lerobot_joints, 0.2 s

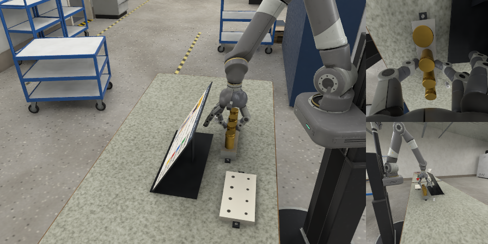R joints 47 19 34 137 -31 34 20, 406 -98 114, 0 0 -100, 91 -41 0, 34, tips 0 -30 176, 30 106 171, 0 27 178, -30 106 171. Torso joints 857. Base. Camera 652 1032 854, -3 -84 -54, -100 5 -2
{"j1.pos": 47.4, "j2.pos": 19.3, "j3.pos": 33.8, "j4.pos": 136.7, "j5.pos": -31.0, "j6.pos": 33.8, "j7.pos": 20.2, "grip.pos": 22, "thumb_x.pos": 0.0, "thumb_y.pos": -30.2, "thumb_z.pos": 175.9, "index_x.pos": 30.3, "index_y.pos": 105.5, "index_z.pos": 170.6, "middle_x.pos": 0.0, "middle_y.pos": 26.8, "middle_z.pos": 177.8, "ring_x.pos": -30.3, "ring_y.pos": 105.9, "ring_z.pos": 171.0, "t1.pos": 856.8, "forward.pos": 0.0, "left.pos": 0.0, "turn_left.pos": 0.0}

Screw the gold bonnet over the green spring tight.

{"j1.pos": 42.5, "j2.pos": 18.4, "j3.pos": 28.4, "j4.pos": 136.6, "j5.pos": -26.8, "j6.pos": 33.1, "j7.pos": 38.1, "grip.pos": 13, "thumb_x.pos": 0.0, "thumb_y.pos": -16.1, "thumb_z.pos": 171.9, "index_x.pos": 30.3, "index_y.pos": 96.9, "index_z.pos": 175.2, "middle_x.pos": 0.0, "middle_y.pos": 6.0, "middle_z.pos": 170.9, "ring_x.pos": -30.3, "ring_y.pos": 99.6, "ring_z.pos": 174.5, "t1.pos": 856.9, "forward.pos": -0.2, "left.pos": -0.1, "turn_left.pos": 0.0}
